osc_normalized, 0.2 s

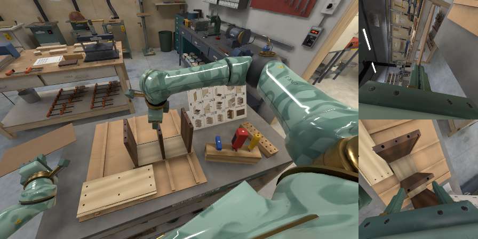R 488 -157 1162, 37 -2 -93, 83 -43 34, 70. L 607 296 1058, 96 18 -20, -20 -4 -98, 2. Base. Head -30 45. Camera 93 -41 1554, 61 -35 -71, -50 -87 0

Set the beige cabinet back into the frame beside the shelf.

[-0.034, 0.056, 0.028, 0.038, 0.011, -0.042, -0.27, -0.013, -0.007, 0.046, -0.070, 0.033, 0.042, 1.00, 0.000, 0.000, 0.000, 0.000, 0.000]
